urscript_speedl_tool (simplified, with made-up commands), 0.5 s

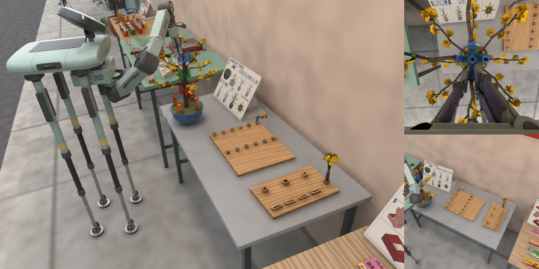R -193 610 1802, 14 99 3, 30 -2 -95, 12. Base. Camera 1070, -5 56 83, 100 8 0

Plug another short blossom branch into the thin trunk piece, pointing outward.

speedl(in_tool([-0.005, 0.003, -0.002, 0.00, 0.00, 0.00]), a=5)
rq_move(255)
set_base([0.000, 0.000, 0.000])
